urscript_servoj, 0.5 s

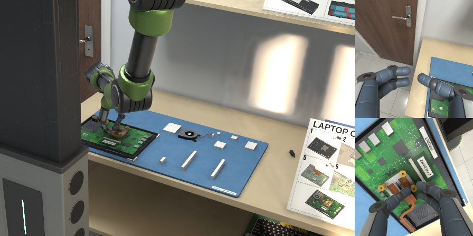R joints -49 16 67 -37 -76 -97, 444 111 904, -5 2 -100, -89 45 6, 11, tips 0 -15 145, 12 13 146, -12 14 146. L joints 42 -13 129 57 -96 58, 461 371 1152, 71 15 -68, 18 -98 -2, 12, tips 0 15 129, 12 -14 130, -12 -14 131. Torso joints 819. Base. Camera -997 -737 1854, 82 33 -47, 41 -91 7
servoj([-0.8534, 0.2784, 1.1698, -0.6399, -1.3290, -1.6972]) # right
rq_move(233) # right
set_thumb([0.000, -0.015, 0.145]) # right
set_index([0.012, 0.013, 0.146]) # right
set_middle([-0.012, 0.014, 0.146]) # right
servoj([0.7316, -0.2191, 2.2554, 0.9883, -1.6812, 1.0082]) # left
rq_move(230) # left
set_thumb([0.000, 0.015, 0.129]) # left
set_index([0.012, -0.014, 0.130]) # left
set_middle([-0.012, -0.014, 0.131]) # left
set_torso([0.819])
set_base([0.000, 0.000, 0.0000])

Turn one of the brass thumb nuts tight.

servoj([-0.7655, 0.1592, 1.3213, -0.1642, -0.8495, -2.8768]) # right
set_thumb([0.000, -0.014, 0.145]) # right
servoj([0.7318, -0.2184, 2.2542, 0.9882, -1.6812, 1.0080]) # left
set_middle([-0.012, -0.014, 0.130]) # left
